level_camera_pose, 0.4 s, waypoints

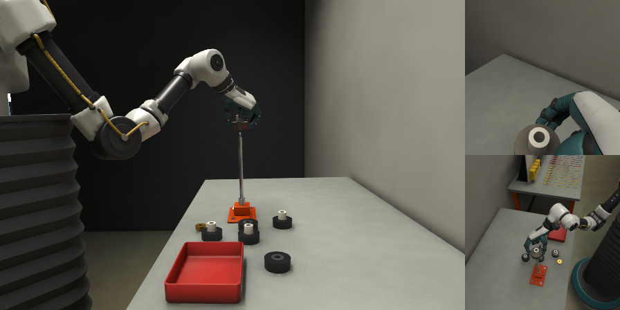R 23 38 963, -9 86 50, 99 0 17, 52, tips 15 14 125, 24 80 126, 6 80 125, -10 41 57, -22 41 52. Base. Camera 344, 0 14 99, 100 3 0
R506510491491586550599500517052t500500500i500500500m500500500r500500500l500500500 B500500500

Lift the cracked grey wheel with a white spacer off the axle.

R515509475491586550599500517038t501514499i499493499m500492499r501500500l500501499
